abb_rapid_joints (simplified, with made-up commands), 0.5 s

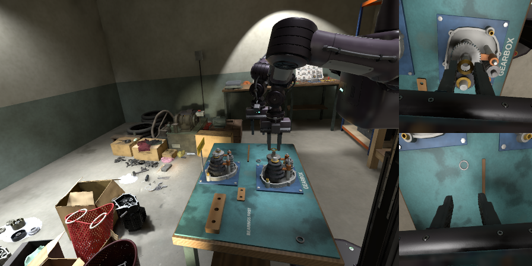R joints 115 38 -122 116 -68 11 74, 425 -160 145, 0 0 -100, 100 1 0, 39. L joints 107 9 -110 111 -68 10 101, 364 -16 133, 0 0 -100, -100 0 0, 25. Torso joints 761. Base. Camera 439 776 508, 27 -90 -35, -96 -25 -10
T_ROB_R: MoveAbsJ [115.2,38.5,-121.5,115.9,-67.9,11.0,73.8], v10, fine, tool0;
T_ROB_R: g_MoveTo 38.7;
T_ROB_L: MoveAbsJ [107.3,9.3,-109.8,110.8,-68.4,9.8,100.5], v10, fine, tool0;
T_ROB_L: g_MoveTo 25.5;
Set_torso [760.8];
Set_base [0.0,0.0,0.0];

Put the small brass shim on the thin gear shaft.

T_ROB_R: MoveAbsJ [115.2,38.5,-121.5,116.0,-67.9,11.0,73.7], v10, fine, tool0;
T_ROB_L: MoveAbsJ [106.8,8.7,-109.6,110.7,-68.3,9.4,101.1], v10, fine, tool0;
T_ROB_L: g_MoveTo 17.3;
Set_base [0.0,-0.1,0.0];
